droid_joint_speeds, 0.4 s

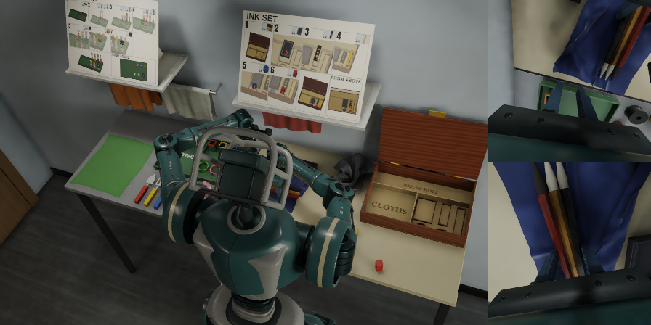R joints 62 -9 -79 57 59 -87 -25, 463 105 17, 0 0 -100, 100 -1 0, 44. L joints 80 43 -91 81 81 -77 -51, 549 256 87, 9 -1 -100, -100 0 -9, 27. Torso joints 430. Base. Camera -568 -419 1512, 56 36 -75, 39 -91 -15

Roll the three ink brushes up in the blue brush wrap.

[0.02, -0.01, -0.01, -0.01, 0.02, 0.00, 0.02, 0.64, 0.00, 0.00, 0.00, 0.00, 0.00, 0.00, 0.00, 0.75, 0.001, 0.000, 0.000, 0.000]
